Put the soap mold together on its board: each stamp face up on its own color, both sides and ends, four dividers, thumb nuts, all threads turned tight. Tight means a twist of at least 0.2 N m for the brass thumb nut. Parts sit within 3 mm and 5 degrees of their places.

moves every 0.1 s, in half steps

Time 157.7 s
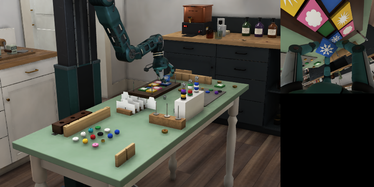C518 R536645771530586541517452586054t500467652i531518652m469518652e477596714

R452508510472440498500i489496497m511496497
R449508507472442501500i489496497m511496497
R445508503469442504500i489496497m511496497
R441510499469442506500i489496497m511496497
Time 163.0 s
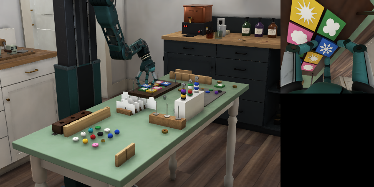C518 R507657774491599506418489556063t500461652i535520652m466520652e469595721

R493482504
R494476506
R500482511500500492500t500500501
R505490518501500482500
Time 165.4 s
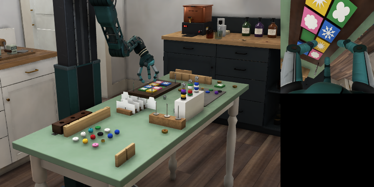C518 R512650780511599505418507556063t500460653i535520652m466520652e467592727

hold
hold
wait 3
R499506501
hold
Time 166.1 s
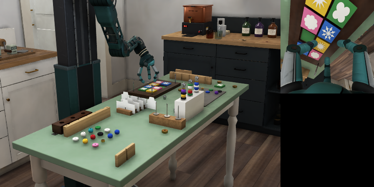C518 R512650780511599505418507556063t500460653i535520652m466520652e467592727

hold
hold
R499490504
R497478503t500497499i502501500m497501500
R499464501t500497499
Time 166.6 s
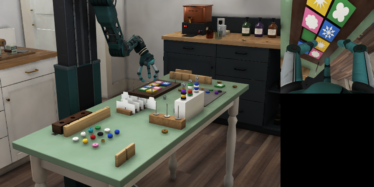C518 R512648780511599505418507557064t500460653i535520652m465520652e467592727

R499454501t500497500
R500454503
R500460503
R499472501
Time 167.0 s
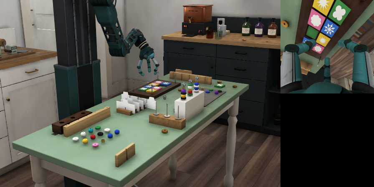C518 R512638780511599505418507556069t500457652i536521652m463521652e467592728

R497484503
hold
hold
R499502501
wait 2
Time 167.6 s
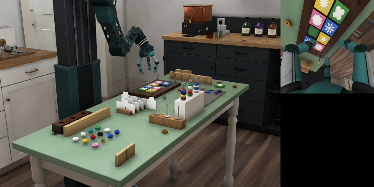C518 R512635780511599505418507556069t500457652i536521652m463521652e467591728

B499500496
B496500489
B493500480
B490500472
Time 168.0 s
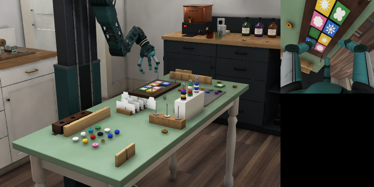C518 R513635779511599505419506559069t500457652i536521652m463521652e467591728

R497502503 B488500465
B485501457
R498504493 B482501449
B481501446
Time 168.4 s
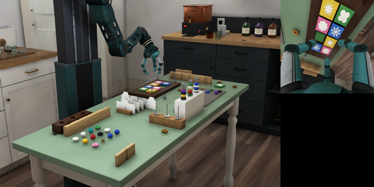C518 R519636776512599503426507567069t500457652i536521652m463521652e466592726

B480501441
B478501435
B476501430
R487498504 B474502426
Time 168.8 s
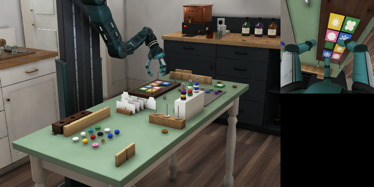C518 R525636762512599501442506581069t500457652i536521652m463521652e463593726

B471502422
B472502420
R532514499 B473502419
B473502417
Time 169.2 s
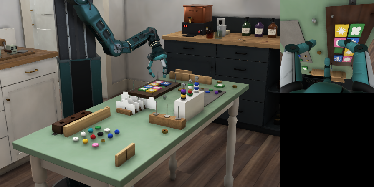C518 R530635748512599498463507593069t500457652i536521652m463521652e464592728

B472502417
B472502417
B472502419
B473502421
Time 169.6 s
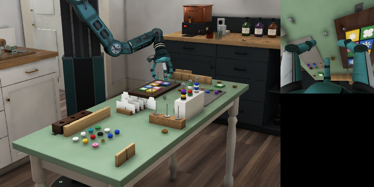C518 R531635732511599495488507599069t500457652i536521652m463521652e463592729

B474502424
B475502428
B477502433
B478502438
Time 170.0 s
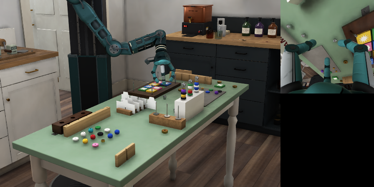C518 R530636718509599492510507599069t500457652i536521652m463521652e462592730

B480502444
R498502501 B482502450
B485501457
B487501464
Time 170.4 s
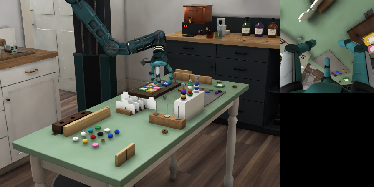C518 R526635708508599491525507596069t500457652i536521652m463521652e461592731

R502502499 B490501471
B493501478
R498500501 B495501486
B497501493
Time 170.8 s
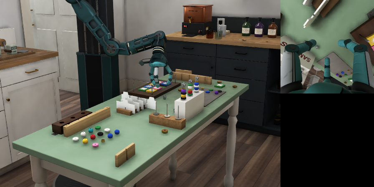C518 R524635704508599490532507594069t500457652i536521652m463521652e461592732

B495501498
R503504501 B488501500
B476501501
B465501503
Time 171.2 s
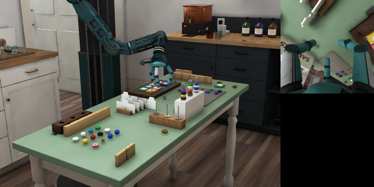C518 R526636707508599491533506594069t500457652i536521652m463521652e463592736

B456500505
B448500505
B441500504
B437500504
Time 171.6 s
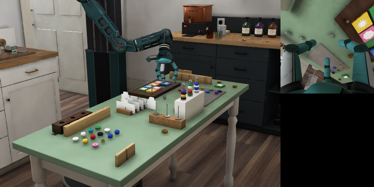C518 R536636729508599490533507594069t500457652i536521652m463521652e472592757

R500502500 B435500504
B434500503
B435499503
B438499504
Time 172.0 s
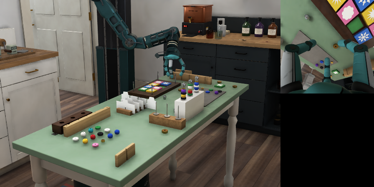C518 R549636757507599490533507594069t500457652i536521652m463521652e484592782

B444499502
B452499500
B460499500
B469499499
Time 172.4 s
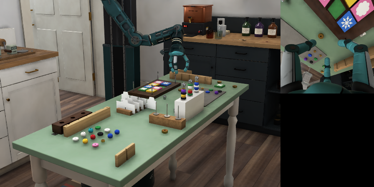C518 R557636776508599490532507594069t500457652i536521652m463521652e492592802

B479500498
B490500498
B498500501
B503500507
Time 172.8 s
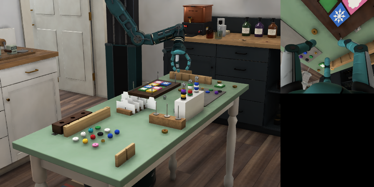C518 R560635783507599490532507594069t500457652i536521652m463521652e495592808

B505500515
B506500523
B507500530
R499502503 B509500537
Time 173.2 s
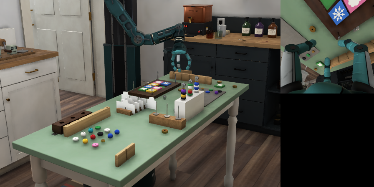C518 R561636785508599491527507596069t500457652i536521652m463521652e495592808

B511500544
R497502495 B513500550
B514500556
B515500561
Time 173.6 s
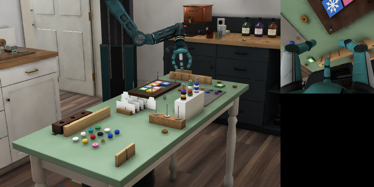C518 R565636797510599492511507599069t500457652i536521652m463521652e496592808

R501502502 B516500566
B518501571
B519501575
B520501578
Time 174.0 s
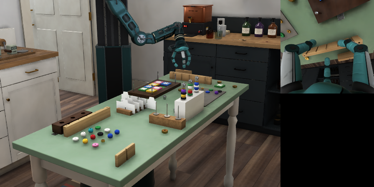C518 R567636814511599494490507599069t500457652i536521652m463521652e498592810

B520501581
B522501584
R492502504500498500500 B522501587
R484496503 B521501586
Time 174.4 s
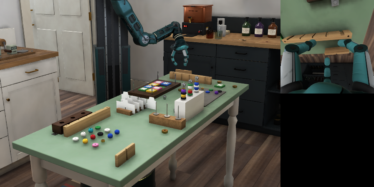C518 R568637832511599497466506594069t500457652i536521652m463521652e497593811

B520501587
B520501585
B521501584
B521501582
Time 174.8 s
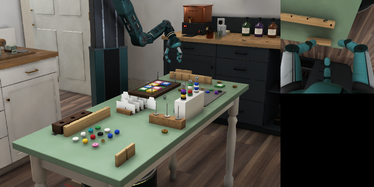C518 R559635849513599500446507584069t500457652i536521652m463521652e497595812

B520501579
B518501575
B517501571
B516501567
